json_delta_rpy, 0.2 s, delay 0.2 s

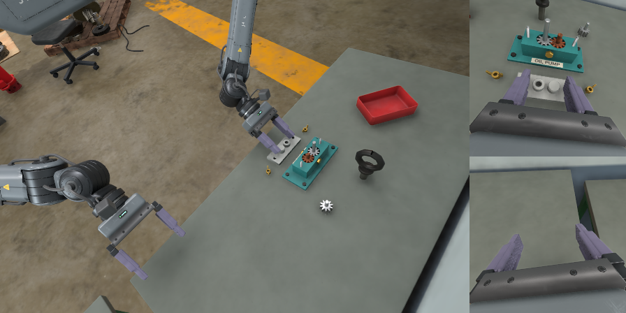R 524 -245 953, 79 0 -62, 10 -99 12, 94. L 507 190 845, 83 0 -56, -1 -100 0, 60. Base. Camera 818 -193 1456, -51 34 -79, 73 65 -20

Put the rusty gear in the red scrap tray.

{"left": {"position": {"x": 10.2, "y": -1.7, "z": 13.2}, "rotation": {"roll": -0.1, "pitch": -0.3, "yaw": 0.4}, "grip": 0.21}}
